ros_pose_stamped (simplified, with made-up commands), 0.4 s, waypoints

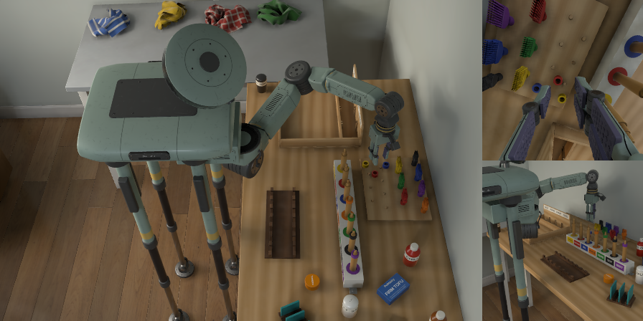R 696 48 155, 0 -1 -100, -94 -35 1, 33. Base. Camera 363 -1213 1680, -8 63 -77, 100 3 -7
pose: {position: {x: 0.6956, y: 0.0480, z: 0.1547}, orientation: {x: 0.822, y: -0.569, z: 0.000, w: 0.004}}
gripper: {position: 0.0335}
base: {forward: 0.0000, left: 0.0000, turn_left: 0.000}

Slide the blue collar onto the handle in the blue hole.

pose: {position: {x: 0.7433, y: 0.1178, z: 0.0643}, orientation: {x: 0.865, y: -0.501, z: 0.000, w: -0.001}}
base: {forward: -0.0002, left: 0.0002, turn_left: 0.000}
